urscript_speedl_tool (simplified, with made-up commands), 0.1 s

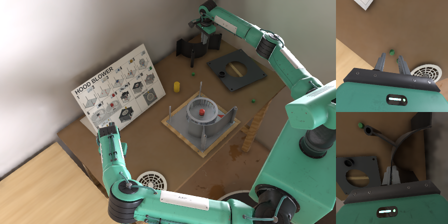R 199 1159 1310, 0 100 0, -59 0 81, 3. L -229 1227 613, 0 100 0, 100 0 -9, 37. Base. Camera 1277, 0 81 58, 100 0 0

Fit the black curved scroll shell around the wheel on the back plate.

right: speedl(in_tool([0.002, 0.002, -0.179, 0.00, 0.00, 0.00]), a=5)
right: rq_move(255)
left: speedl(in_tool([0.000, 0.000, 0.000, 0.00, 0.00, 0.00]), a=5)
left: rq_move(170)
set_base([0.000, 0.000, 0.00])
